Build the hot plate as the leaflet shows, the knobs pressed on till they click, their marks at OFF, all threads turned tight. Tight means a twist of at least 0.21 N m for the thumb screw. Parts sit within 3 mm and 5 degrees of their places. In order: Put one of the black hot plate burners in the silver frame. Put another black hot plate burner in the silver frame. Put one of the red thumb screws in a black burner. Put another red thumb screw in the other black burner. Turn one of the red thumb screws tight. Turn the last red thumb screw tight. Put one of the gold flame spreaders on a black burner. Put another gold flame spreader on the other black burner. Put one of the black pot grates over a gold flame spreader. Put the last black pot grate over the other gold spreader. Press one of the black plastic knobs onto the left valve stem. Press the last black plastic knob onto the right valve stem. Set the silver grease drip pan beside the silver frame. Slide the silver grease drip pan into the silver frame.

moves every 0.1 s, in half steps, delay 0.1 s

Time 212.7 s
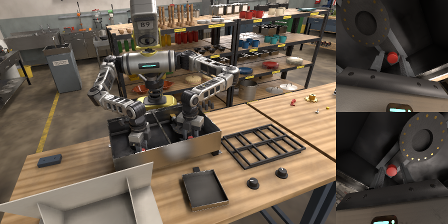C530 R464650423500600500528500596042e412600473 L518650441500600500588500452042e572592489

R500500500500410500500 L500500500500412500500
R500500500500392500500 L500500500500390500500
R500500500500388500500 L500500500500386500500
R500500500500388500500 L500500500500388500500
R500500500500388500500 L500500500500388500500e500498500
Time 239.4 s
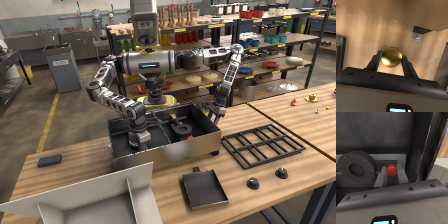C530 R464651423500600500542500409026e412594473 L553670498467594489468500595054e599583561

R501498502498614501500 L500500500500500500490
R499498503498614501500
R499498503500612500500
R499498503500612500500
R499498503500614500500
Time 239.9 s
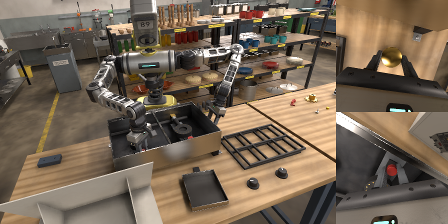C530 R464651423500600500442500418026e412595473 L553670498468594489468500595054e599583561

R499498503500614500500
R499498503500612500500
R499498503500612500500
R501498502500614500500
R502498503500614500500
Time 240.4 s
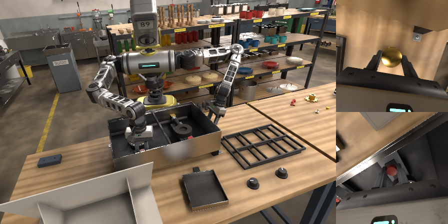C530 R464651423500600499400500509026e412596473 L553670498468594489468500595054e599583561

R502498503500612500500
R502498503502612499500
R502498503502614499500e504512502
R500498500500616500500
R497498499500616500500
